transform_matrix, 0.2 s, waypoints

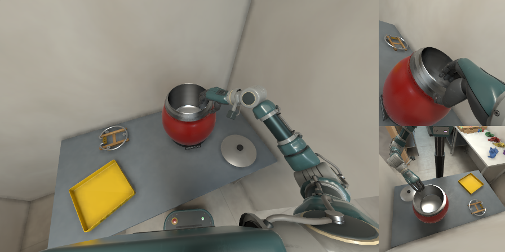R 553 -116 325, 21 26 -94, 60 73 33, 43, tips 15 18 124, 21 76 125, 4 77 125, -12 77 122, -27 79 109. Base. Head -4 56. Camera 124 -9 817, 56 -4 -83, -7 -100 0
matrix: -0.773 0.598 0.213 0.553 0.634 0.729 0.257 -0.116 -0.002 0.334 -0.943 0.325; gripper: 0.043; thumb: 0.015 0.018 0.124; index: 0.021 0.076 0.125; middle: 0.004 0.077 0.125; ring: -0.012 0.077 0.122; little: -0.027 0.079 0.109
base: 0.000 0.000 0.000
head: -0.070 0.976

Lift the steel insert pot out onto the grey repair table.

matrix: -0.773 0.597 0.214 0.553 0.634 0.729 0.256 -0.116 -0.003 0.334 -0.943 0.307; gripper: 0.044; thumb: 0.015 0.017 0.124; middle: 0.004 0.076 0.125
